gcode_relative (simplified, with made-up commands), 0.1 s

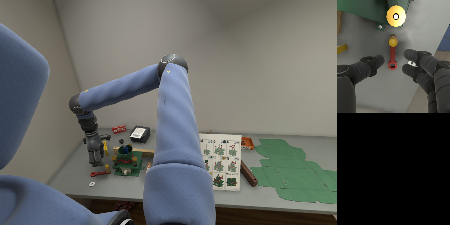R 554 257 123, -1 -1 -100, -95 -33 1, 33, tips 0 -28 177, 15 27 178, -15 27 178. Base. Camera 10 -239 798, 84 16 -51, 19 -98 -1

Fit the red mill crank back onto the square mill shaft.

G91 G1 X-2.2 Y4.3 Z-18.1 A-0.2 B0.1 C0.5 S33.4
